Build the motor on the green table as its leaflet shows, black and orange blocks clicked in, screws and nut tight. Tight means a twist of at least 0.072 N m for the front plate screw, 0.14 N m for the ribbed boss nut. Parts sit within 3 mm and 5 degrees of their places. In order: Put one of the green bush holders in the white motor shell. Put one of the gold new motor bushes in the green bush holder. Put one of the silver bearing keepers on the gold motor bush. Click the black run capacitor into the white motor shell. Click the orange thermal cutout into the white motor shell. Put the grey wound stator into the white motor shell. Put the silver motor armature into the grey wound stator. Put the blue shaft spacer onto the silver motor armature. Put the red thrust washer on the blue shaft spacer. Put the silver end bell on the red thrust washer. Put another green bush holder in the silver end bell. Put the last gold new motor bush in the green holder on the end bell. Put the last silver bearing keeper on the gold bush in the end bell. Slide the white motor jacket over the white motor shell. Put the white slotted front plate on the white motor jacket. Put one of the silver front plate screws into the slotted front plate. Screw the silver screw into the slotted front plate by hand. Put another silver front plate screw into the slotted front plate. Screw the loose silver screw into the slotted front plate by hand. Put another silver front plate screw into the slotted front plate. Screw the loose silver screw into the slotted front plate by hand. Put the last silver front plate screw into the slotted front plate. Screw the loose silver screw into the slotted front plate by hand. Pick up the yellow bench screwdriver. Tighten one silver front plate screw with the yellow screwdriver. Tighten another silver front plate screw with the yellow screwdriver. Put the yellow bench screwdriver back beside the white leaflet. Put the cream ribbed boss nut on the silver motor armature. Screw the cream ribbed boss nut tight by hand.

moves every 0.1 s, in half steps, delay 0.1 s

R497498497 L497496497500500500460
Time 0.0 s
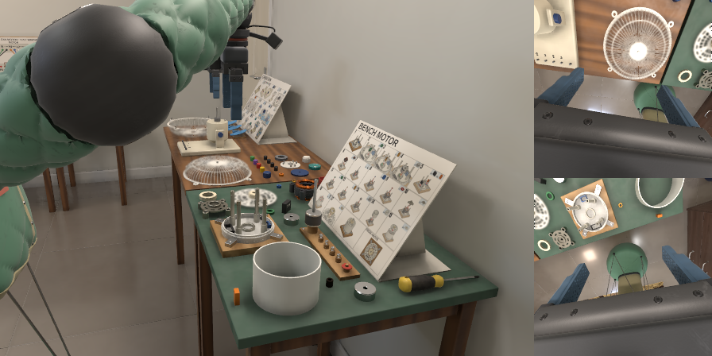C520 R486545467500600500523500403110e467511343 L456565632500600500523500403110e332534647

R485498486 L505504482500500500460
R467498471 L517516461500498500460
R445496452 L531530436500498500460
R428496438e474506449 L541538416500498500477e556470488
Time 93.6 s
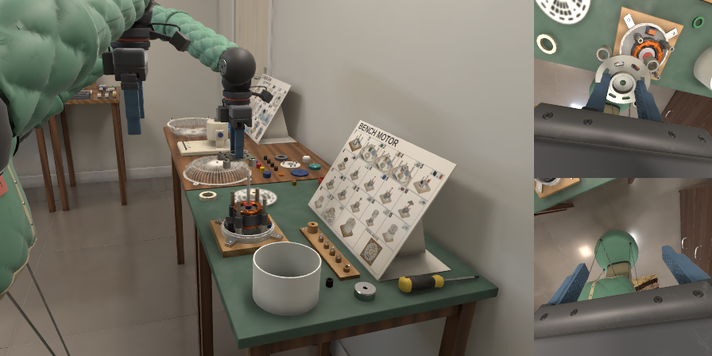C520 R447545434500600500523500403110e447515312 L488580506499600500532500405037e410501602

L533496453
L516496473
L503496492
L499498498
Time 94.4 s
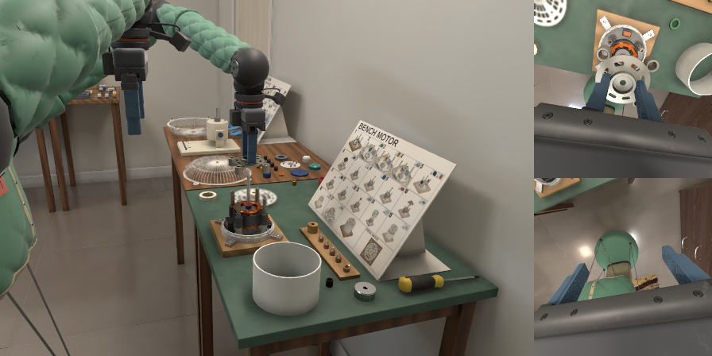C520 R447545434500600500523500403110e447515312 L494581498500600500531500405037e416501596

L497540503
L497534503e519518494
L497530503e518514493
L497530500
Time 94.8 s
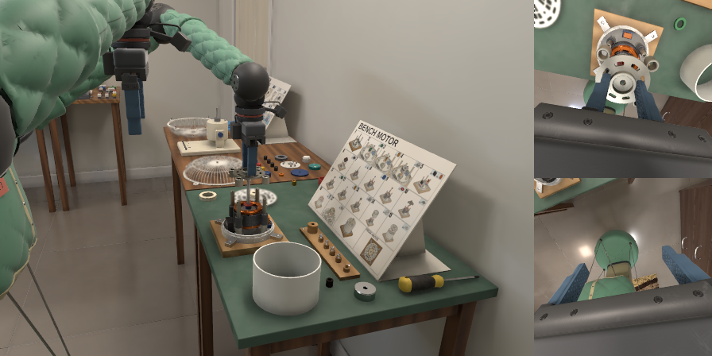C520 R447545434500600500523500403110e447515312 L494590498500600500531500405037e418504596

L497534500
L498538501
L498534504
L497532503
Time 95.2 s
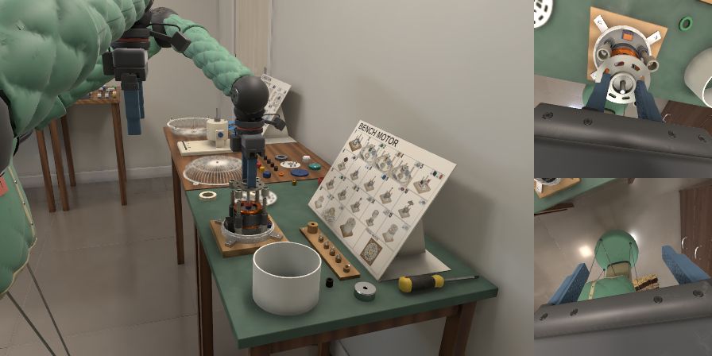C520 R447545434500600500523500403110e447515312 L494598498500600500531500405037e421508596

L498542501e522522489
L497554500
L497544500
L498524501
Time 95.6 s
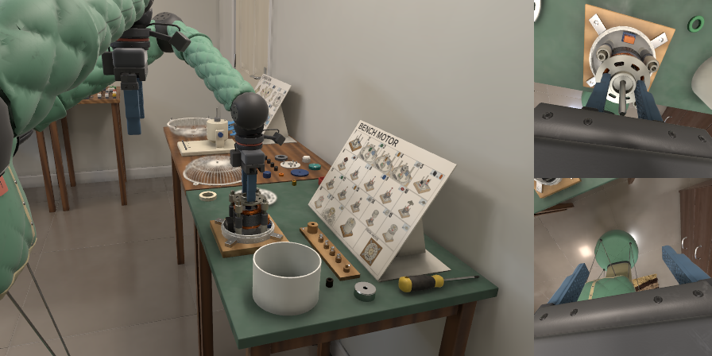C520 R447545434500600500523500403110e447515312 L494608498500600500531500405037e423511596

hold
hold
L497502503500500500510
L497502503500500500508
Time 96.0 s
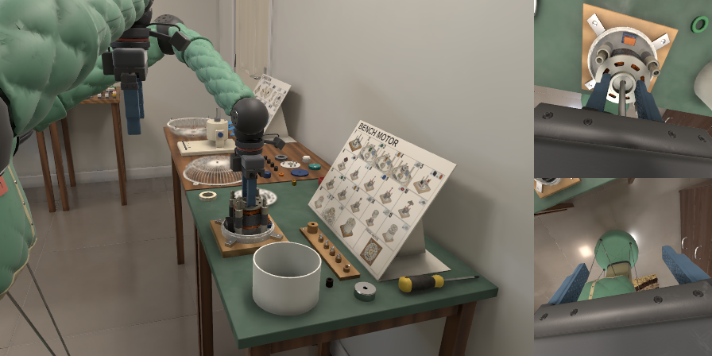C520 R447545434500600500523500403110e447515312 L494608498500600500531500405037e424512596

hold
hold
hold
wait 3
L498464501
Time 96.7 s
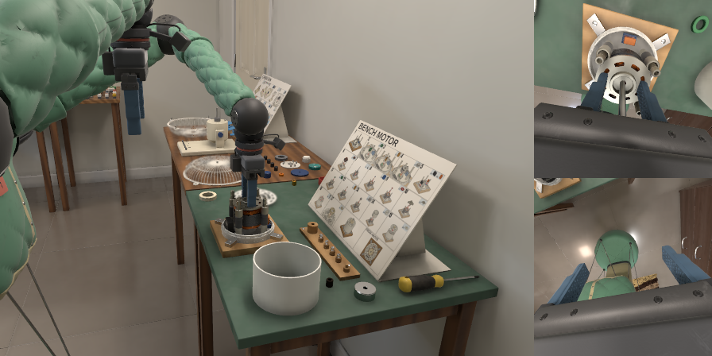C520 R447545434500600500523500403110e447515312 L494608498500600500530500405045e424512596

L498426501e489476496
L497402500e480464496
L499408498e488470492
L521420484e509482476
